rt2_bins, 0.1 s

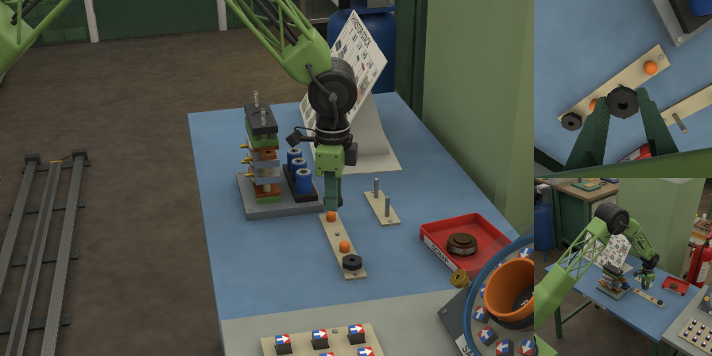R 880 -169 71, 0 0 -100, 38 92 0, 34. Base. Camera 592 -1401 793, 11 88 -46, 99 -16 -5

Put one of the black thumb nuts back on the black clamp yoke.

0 123 138 143 128 127 132 255 128 128 128
